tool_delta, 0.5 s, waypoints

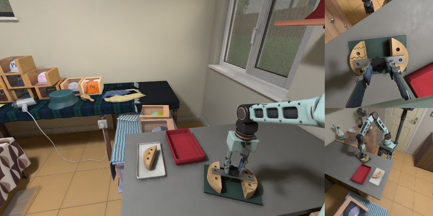R 312 544 474, 0 100 0, -100 0 9, 42. Base. Camera 1601, 0 46 89, 100 0 0

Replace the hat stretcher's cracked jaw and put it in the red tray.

R500500500500501524518 B500500500
